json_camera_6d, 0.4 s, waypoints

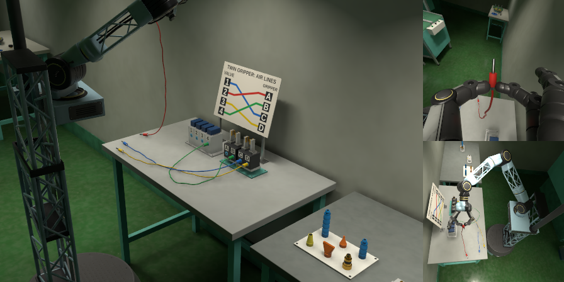R -289 -624 2448, -51 23 83, 72 -42 55, 8, tips 0 -18 159, 30 95 176, 0 13 161, -30 95 176. Base. Camera 1116, 0 -91 -41
{"arm": {"position": [-0.289, -0.624, 2.448], "rotation": [-0.477, -0.877, -0.053, 0.718, -0.423, 0.552], "gripper": 0.008, "thumb": [0.000, -0.018, 0.159], "index": [0.030, 0.095, 0.176], "middle": [0.000, 0.013, 0.161], "ring": [-0.030, 0.095, 0.176]}, "base": [0.000, 0.000, 0.000]}

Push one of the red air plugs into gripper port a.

{"arm": {"position": [-0.199, -0.505, 2.427], "rotation": [-0.496, -0.863, 0.092, 0.811, -0.423, 0.403], "gripper": 0.000, "thumb": [0.000, -0.006, 0.151], "index": [0.030, 0.095, 0.176], "middle": [0.000, -0.005, 0.150], "ring": [-0.030, 0.094, 0.176]}, "base": [0.000, 0.000, 0.000]}
